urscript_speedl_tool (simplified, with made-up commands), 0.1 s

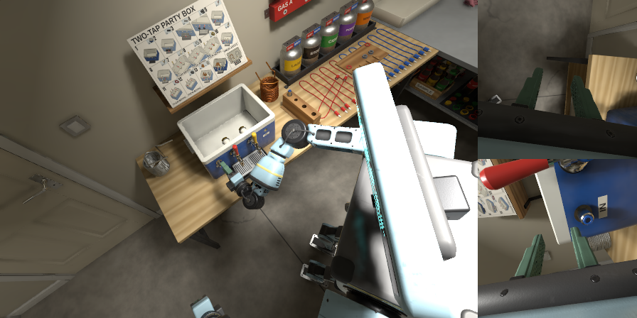R -206 868 425, -61 5 79, 1 100 -6, 38. L -239 772 -99, -48 87 12, -41 -34 85, 41. Base. Camera 1079, -14 87 46, 99 16 0

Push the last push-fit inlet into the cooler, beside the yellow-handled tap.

right: speedl(in_tool([-0.009, -0.253, -0.008, -0.37, -0.08, 0.09]), a=5)
right: rq_move(167)
left: speedl(in_tool([0.000, 0.000, 0.000, 0.00, 0.00, 0.00]), a=5)
left: rq_move(161)
set_base([0.000, 0.000, 0.00])
